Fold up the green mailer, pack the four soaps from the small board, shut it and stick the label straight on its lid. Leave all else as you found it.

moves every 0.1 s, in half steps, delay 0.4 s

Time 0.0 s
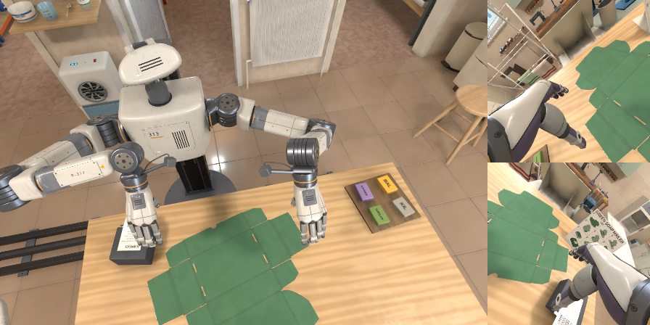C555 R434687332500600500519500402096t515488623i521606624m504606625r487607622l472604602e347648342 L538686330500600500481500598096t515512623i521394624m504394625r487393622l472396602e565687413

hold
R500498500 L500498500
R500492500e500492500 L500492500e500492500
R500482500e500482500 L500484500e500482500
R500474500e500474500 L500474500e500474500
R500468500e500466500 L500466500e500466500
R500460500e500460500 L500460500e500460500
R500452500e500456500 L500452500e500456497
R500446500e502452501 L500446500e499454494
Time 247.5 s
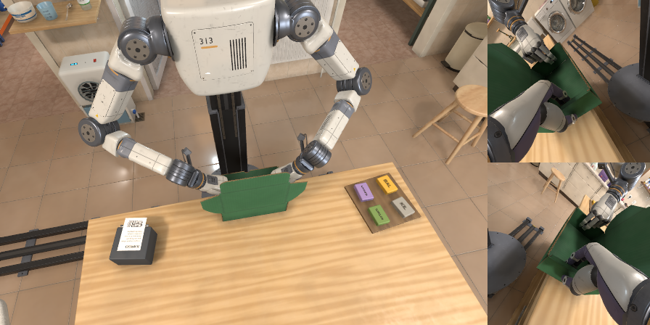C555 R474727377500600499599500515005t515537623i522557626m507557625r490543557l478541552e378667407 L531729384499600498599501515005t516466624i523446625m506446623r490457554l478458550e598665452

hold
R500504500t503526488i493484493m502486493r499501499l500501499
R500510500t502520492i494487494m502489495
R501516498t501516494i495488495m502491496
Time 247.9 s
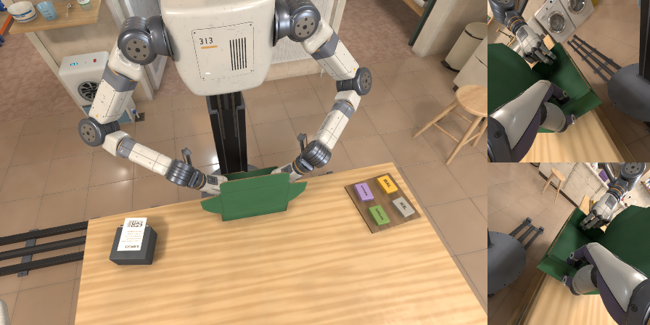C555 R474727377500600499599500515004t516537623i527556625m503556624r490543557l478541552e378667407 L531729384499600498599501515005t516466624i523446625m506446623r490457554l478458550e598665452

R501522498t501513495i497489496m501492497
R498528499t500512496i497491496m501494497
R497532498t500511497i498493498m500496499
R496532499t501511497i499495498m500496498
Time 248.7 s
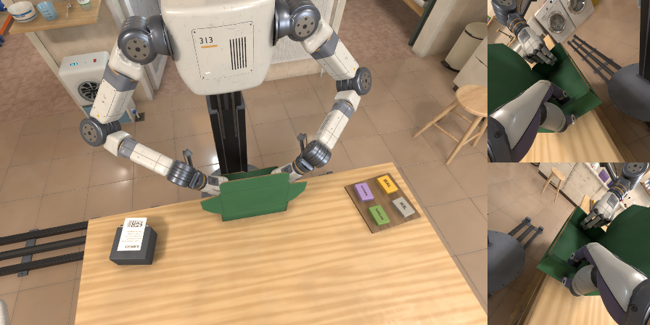C555 R474729377501600498599500515005t516533624i523552624m506553623r489544554l477542551e379668407 L531729384499600498599501515005t516466624i523446625m506446623r490457554l478458550e598665452

hold
hold
R490524500t501520493i498494498m499495498r500499503l501499501
R490518500t503531486i497489495m499490494
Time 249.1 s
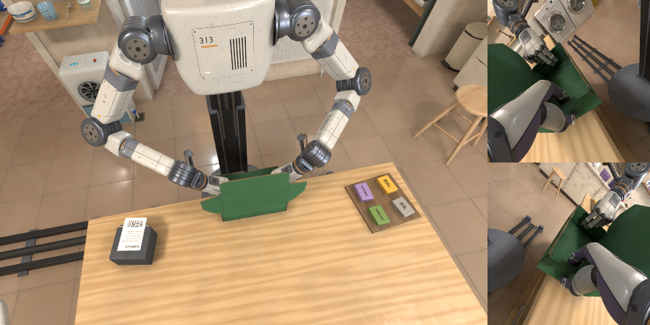C555 R475729376500600497599500516006t516532624i523552624m506552623r490543554l477542551e380668407 L531729384499600498599501515005t516466624i523446625m506446623r490457554l478458550e598665452

R491514499t504534484i497487494m499489493
R491508499t504534484i497485493m499487493r500500502
R491504499508502493500
R491500499507502488500
R491500499506502485500m503486492
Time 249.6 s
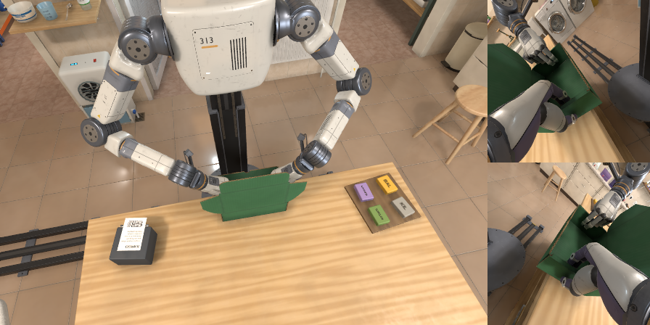C555 R474729376500600497599501516004t516533624i523552624m507552623r490543554l478541551e379668407 L531729384499600498599501515005t516466624i523446625m506446623r490457554l478458550e598665452

R492500497505502486500t504534484l500500499
R495502496504502495500
R497506498504504505500
R497512498503504512500m499488493
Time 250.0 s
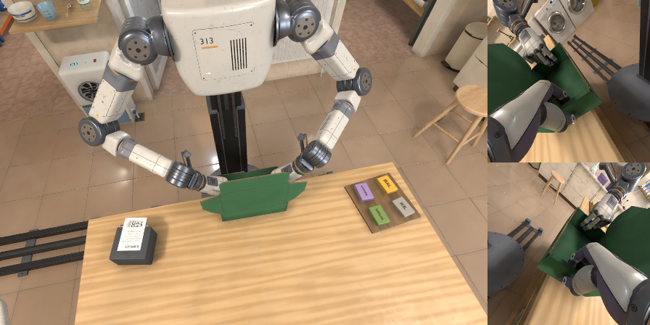C555 R474729377506600499599495516004t515533624i522552624m503552624r490544556l478541552e377667407 L531729384499600498599501515005t516466624i523446625m506446623r490457554l478458550e598665452

R497518498503502512500
R494522498
R494526498502502504500m503487492
R492528497m504488493r500500501
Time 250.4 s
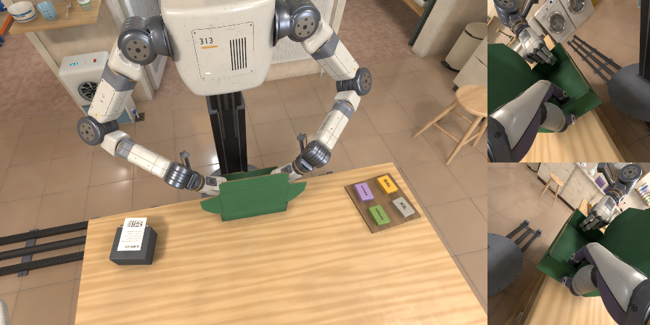C555 R474729377504600499599497516004t515533624i522552624m505552624r490544556l478541550e378667407 L530729384499600498599501515005t516466624i523446625m506446623r490457554l478458550e598665452

hold
hold
hold
R491530499t503528488i499489495m504492495
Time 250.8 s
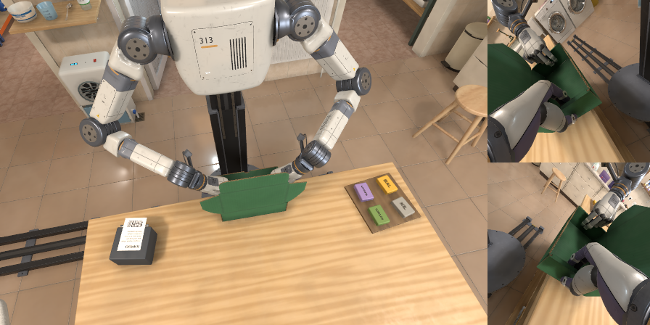C555 R474729376501600497599500516003t515533624i522551624m504551623r490543554l477541550e379667407 L530729384499600498599501515005t516466624i523446625m506446623r490457554l478458550e598665452

R491534499t502524491i499491497m504494497
R491536499t502520493i499493498m503495498
Rt501518494i499494498m500496498
Rt501516495i500495498m500497499
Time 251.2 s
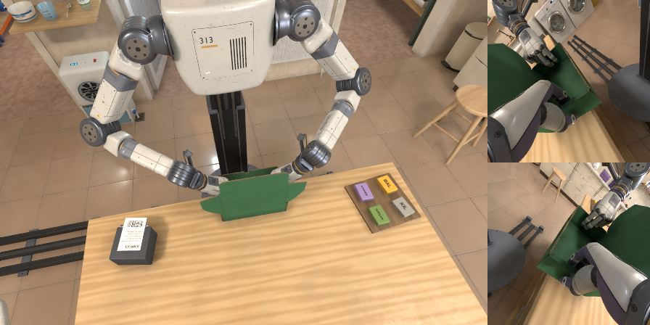C555 R474729376501600498599500516003t515533624i522551624m503551623r490543554l477541550e379668407 L530729384499600498599501515005t516466624i523446625m506446623r490457554l478458550e598665452

Rt501515496
Rt500514496i499496498m500498499
hold
Rt500514496i499497499
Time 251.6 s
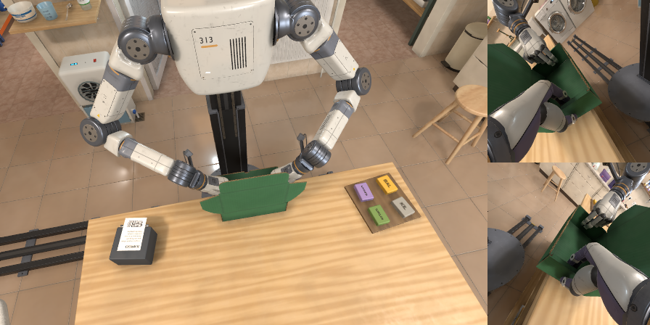C555 R474729376501600496599500516004t516532624i523551625m506552623r490543554l477541550e379668407 L530729384499600498599501515005t516466624i523446625m506446623r490457554l478458550e598665452

Rt500513496
Rt501522492i499493497m499495497r500499503l501500501
R491532499508502503500t503533485i497487493m499489494
R491532499507502508500t504536484i497486493m499488494r500500503
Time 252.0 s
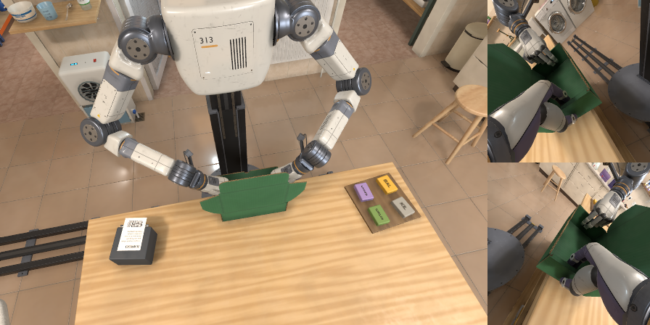C555 R474730376500600496599500516005t516531624i523551625m506552623r490543553l477541550e379668407 L530729384499600498599501515005t516466624i523446625m506446623r490457554l478458550e598665452

R493532500506502512500
R493532500507502515500t503535483r500500503
R493532502508500516500i494488494
R492530501505500514500t503535483
R492530501
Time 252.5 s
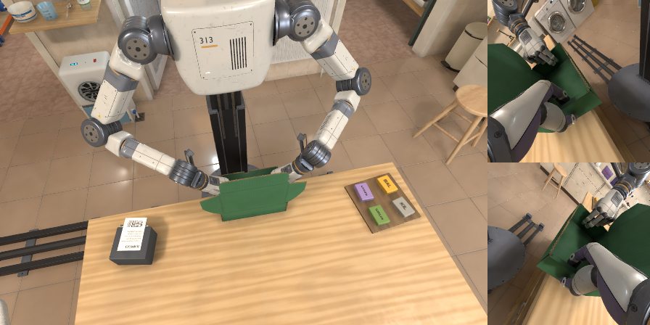C555 R474730376496600495599504515003t516533624i526550624m506551623r490543553l478541551e381669406 L530729384499600498599501515005t516466624i523446625m506446623r490457554l478458550e598665452

R492530501505500504500
Ri496486494
hold
Rt503532486i495488495m500490495
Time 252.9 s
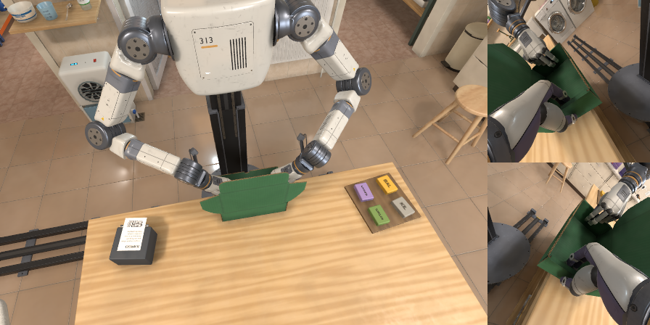C555 R474730376489599496598511515003t516533624i524551624m506551623r490543554l478541551e383670405 L530729384499600498599501515005t516466624i523446625m506446623r490457554l478458550e598665452

Rt502527490i494492497m500493497
Rt501523492i495494497m499495498
R489526502506500495500t501520493i498494497m498496498
R489522502507500488500t501518495i498495498m499497499
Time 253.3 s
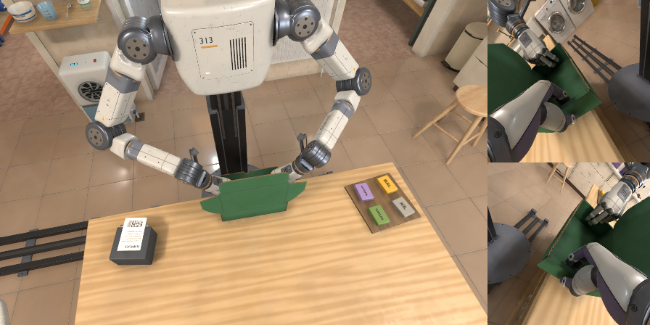C555 R475730376489599496598511515003t516532624i526550624m507551622r490543554l478541551e383670405 L530729384499600498599501515005t516466624i523446625m506446623r490457554l478458550e598665452

R489516502506502485500t501516495i499496498m499498499
R490510500506502485500t501516495r500500501
Rt501515495m500499499
R490512500505502494500t500515496i500497499
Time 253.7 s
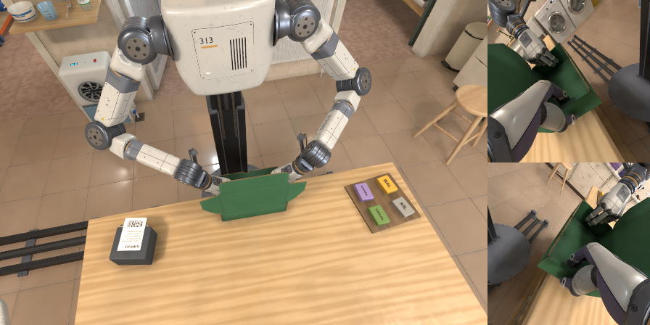C555 R475730376493600497598508516005t516531624i523551624m506551623r490543555l478541551e382669405 L530729384499600498599501515005t516466624i523446625m506446623r490457554l478458550e598665452

Rm500499500
Rt501514496i499498499
hold
Rt501513496i499497499
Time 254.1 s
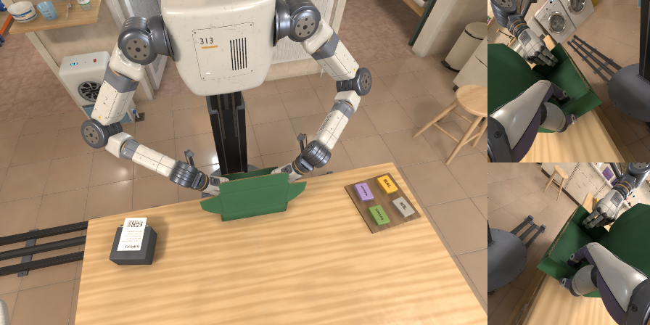C555 R475729376498600498599502516006t516530624i523551624m506551623r490544556l478541551e380668406 L530729384499600498599501515005t516466624i523446625m506446623r490457554l478458550e598665452

R493510500m500498499 L505514504506500499500
R493508500504502498500 L505510504
R494504498 L504508505
R495504494 L505508504506498499500
R496504485502498497500 L504508498504496501500
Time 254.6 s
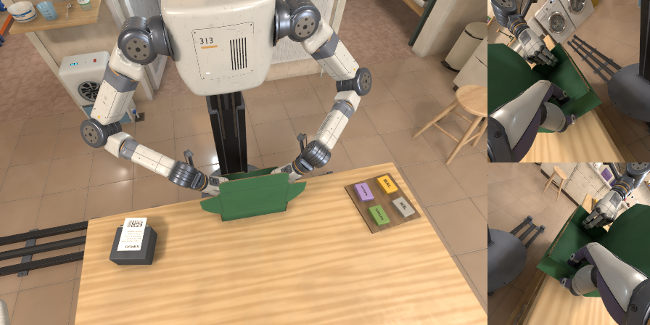C555 R474729376499600498599501516006t516531625i523552625m506552624r490544556l478541551e380668406 L530729384499600498599501515005t516466624i523446625m506446624r490457554l478458550e598665452

R498504469502494497500t501512497i499496498 L505508489503492500500
R501504454503492500500 L507508480503488500500
R505504442503488500500 L508508471503486500500
R508504431503486500500 L508508466503484500500
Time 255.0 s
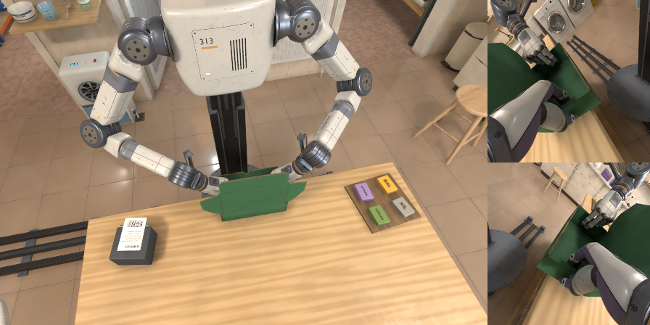C555 R474729376499600499599501516006t516531624i523552625m506552624r490544556l478541551e380668405 L530729385500600500599500516005t515466624i523445626m506445624r490456555l478458550e598665452

R509504427503486500500 L507508463502482501500
R508504429503486500500 L507508463503482502500
R509504430501484498500 L507508463504482501500
R509504427501484498500 L507508463503482500500
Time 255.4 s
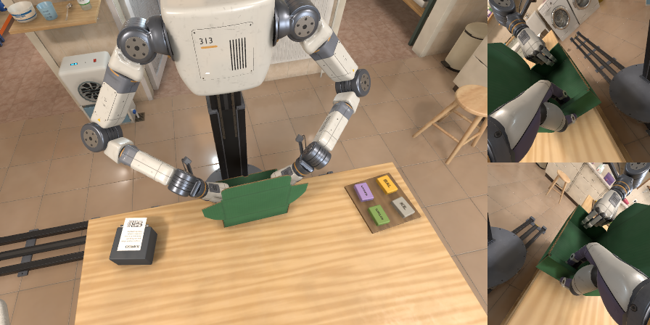C555 R475729367500600499597501525006t516532625i523552625m506553624r490544556l478541551e384668397 L531729380500600499597500523005t515465624i523445626m506445624r490456555l478458550e597667451

R510506428503484500500 L506508465503482500500
R510506433503486500500 L505508466502484501500t501491497i499507497
R506504440503488500500 L505508469502486501500
R506504448503490500500 L504508474503486502500
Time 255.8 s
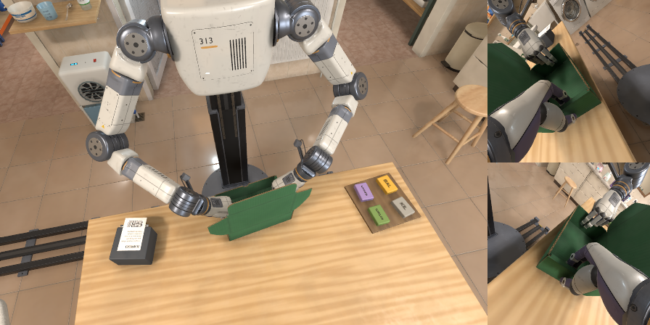C555 R478729354500600499594501535006t516532625i523552625m506553624r490544556l478541551e393668387 L531729373500600500594500534005t515465624i523445626m506445624r490456555l478458550e594669448

R506504458503492500500t501511497m500496498 L505508479504490501500
R502504470500496500500 L503508485503492500500
R500504480500498500500 L504508491
L504508498
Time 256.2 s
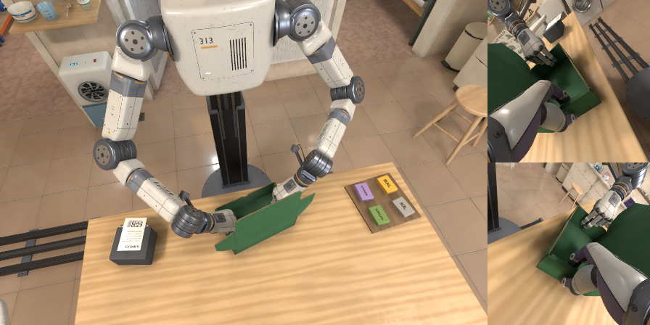C555 R480729342500600499589500545006t516532625i523552625m506553624r490544556l478541551e401666379 L531729367500600499590501544005t515465624i524445625m506445624r490456555l478458550e592670446

hold
R498504496503502500500
hold
Rt501508498i499497499m499497498 Lt501493498i499506498m500503499
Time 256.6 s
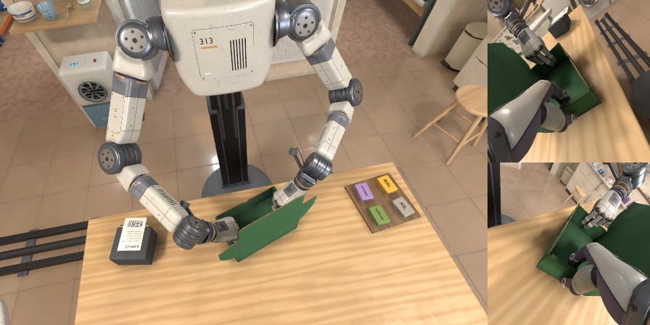C555 R481729337500600499587501549005t516532625i523552625m507552624r490544556l478541551e404666377 L531729364500600499588500548005t516466624i524445625m506445624r490456555l478458550e591671445

Rt500503499i500499499m500499499 Lt500498500i500502500m500501500r500500501
Rt500499500i500501500m500501500r500500501 Lt500501500i500499500m500499500r500500501
Rt500497500i500503500m501503500r500500501 Lt500503500i500497500m500497500r500500501
Rt500495500i500505500m500505500r500500501 Lt500505500i500495500m500495500r500500501
Rt500487500i500517501m500518501r500499502l500499501 Lt500514500i499483500m500485501r500500504l501502504
R498506496t499492500i501516501r500498505l501498505 Lt500510500r500502505l500501503
Rr500496509l501498505 Li500490500r499503508l501502505
